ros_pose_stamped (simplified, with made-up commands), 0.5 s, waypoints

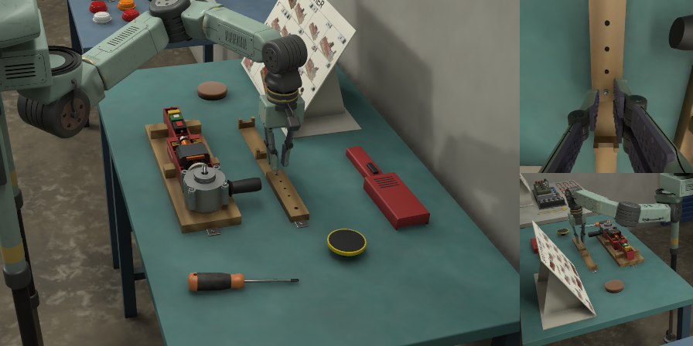R 674 -136 61, 0 0 -100, -100 0 0, 16. Base. Camera 178 -1494 974, 26 79 -55, 95 -30 3
pose: {position: {x: 0.6738, y: -0.1364, z: 0.0610}, orientation: {x: 0.706, y: -0.708, z: -0.002, w: 0.001}}
gripper: {position: 0.0157}
base: {forward: 0.0000, left: 0.0000, turn_left: 0.000}

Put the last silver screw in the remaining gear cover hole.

pose: {position: {x: 0.6730, y: -0.1364, z: 0.0320}, orientation: {x: 0.705, y: -0.709, z: -0.001, w: 0.001}}
